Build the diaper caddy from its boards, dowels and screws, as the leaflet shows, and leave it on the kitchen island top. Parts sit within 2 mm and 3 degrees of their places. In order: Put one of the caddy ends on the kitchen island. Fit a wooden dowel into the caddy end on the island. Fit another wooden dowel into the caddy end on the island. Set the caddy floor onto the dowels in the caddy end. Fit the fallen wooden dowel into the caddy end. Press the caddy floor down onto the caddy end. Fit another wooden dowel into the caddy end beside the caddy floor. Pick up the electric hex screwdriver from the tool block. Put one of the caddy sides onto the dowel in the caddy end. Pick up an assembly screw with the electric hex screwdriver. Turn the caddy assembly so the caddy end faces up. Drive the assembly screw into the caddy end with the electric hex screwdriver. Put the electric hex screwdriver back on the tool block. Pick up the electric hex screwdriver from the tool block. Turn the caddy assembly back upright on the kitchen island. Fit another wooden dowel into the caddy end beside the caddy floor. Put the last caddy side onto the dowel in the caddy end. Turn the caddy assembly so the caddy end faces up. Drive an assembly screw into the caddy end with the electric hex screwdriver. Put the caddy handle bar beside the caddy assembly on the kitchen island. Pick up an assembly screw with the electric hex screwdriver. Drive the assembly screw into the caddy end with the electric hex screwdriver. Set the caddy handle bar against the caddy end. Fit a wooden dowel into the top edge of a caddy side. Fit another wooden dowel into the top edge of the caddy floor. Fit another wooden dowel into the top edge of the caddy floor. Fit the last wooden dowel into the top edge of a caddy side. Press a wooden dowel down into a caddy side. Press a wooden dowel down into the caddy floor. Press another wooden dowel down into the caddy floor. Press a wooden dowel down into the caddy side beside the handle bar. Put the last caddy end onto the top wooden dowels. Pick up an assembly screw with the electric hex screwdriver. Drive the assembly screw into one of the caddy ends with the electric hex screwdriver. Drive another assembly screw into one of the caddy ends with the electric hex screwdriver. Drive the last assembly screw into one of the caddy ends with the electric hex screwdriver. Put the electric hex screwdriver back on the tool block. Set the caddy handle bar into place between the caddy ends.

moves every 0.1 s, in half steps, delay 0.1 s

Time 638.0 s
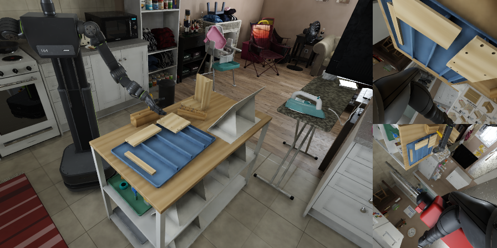C536 R276566460535505406593510535031t513497605i521544600m504538600r488540599l476548590e190585541 L484669525591524535483446582081t513511603i518411604m503410606r490410602l477412586e400650588

L512514511442456531500
L512512511442458531500e474504450
L510514510442456528500e464502439
L507514507441456529500e462500435
L502518504442456531500e467496438
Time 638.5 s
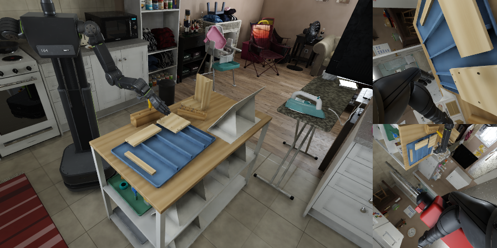C536 R276566460535505406593510535031t513497605i521544600m504538600r488540599l476548590e190585541 L485673527568560542463478590081t513511603i518411604m503410606r490410602l477412586e394651578

L499520502442456531500e472492442
L491524496444456532500
L484528489446456533500
L468536476446458536500
L453544463448460540500e465486444
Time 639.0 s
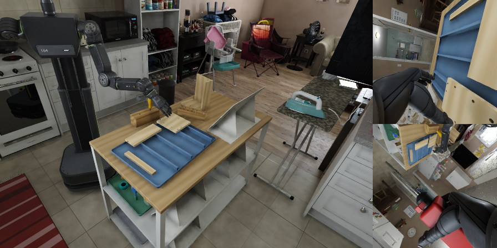C536 R276566460535505406593510535031t513497605i521544600m504538600r488540599l476548590e190586541 L482680525537589528437502578081t513511603i518411604m503410606r490410602l477412586e388649566

L434548447452466542500e451478430
L422548437457472541500e453482441
L424544438468482536500e462490467
L433536449478488528500e474498485
L450524463485494521500
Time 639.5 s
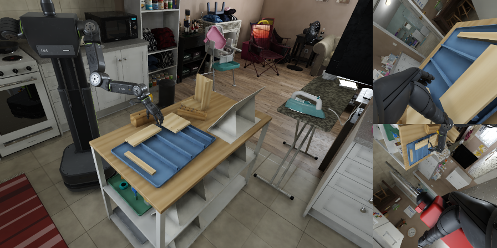C536 R276566460535505406593510535031t513497605i521544600m504538600r488540599l476548590e190586541 L466690511507600505422502563081t513511603i518411604m503410606r490410602l477412586e379646557

L465516476490496515500
L482508487
hold
hold
hold
